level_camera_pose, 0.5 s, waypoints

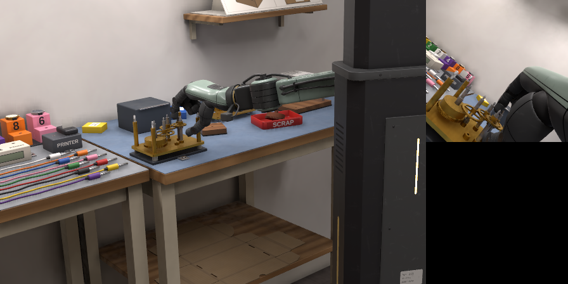R -94 428 1615, -51 76 41, -61 -65 45, 23, tips 19 27 148, 20 85 150, 8 53 85, -14 49 76. Base. Camera 510, -1 29 96, 100 4 0
R477607654449576541439435545023t500500500i500500500m500500500r500500500 B500500500

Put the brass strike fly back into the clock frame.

R477598654449576541439435545022t500501500m500500505r501500505
